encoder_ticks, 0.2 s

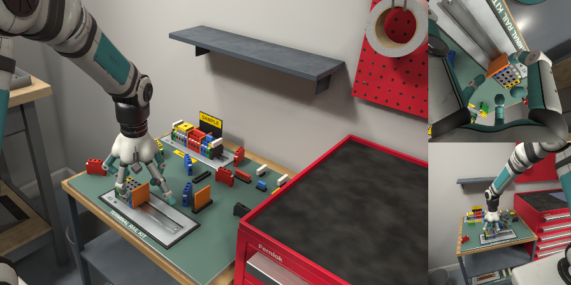R joints -22 21 112 2 46 -65, 513 189 77, 1 3 -100, 9 100 3, 104, tips 0 -126 121, 37 -12 147, 16 22 108, -16 22 108, -37 -12 147. Torso joints 594. Base. Camera 4 -411 650, 70 51 -50, 61 -80 3
1801,2286,3324,2075,2569,1310,104,0,-126,121,37,-12,147,16,22,108,-16,22,108,-37,-12,147,594,0,0,2048

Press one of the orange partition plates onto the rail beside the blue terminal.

1800,2280,3323,2069,2578,1313,104,0,-125,123,37,-12,147,16,22,108,-16,22,108,-37,-12,147,594,0,0,2048
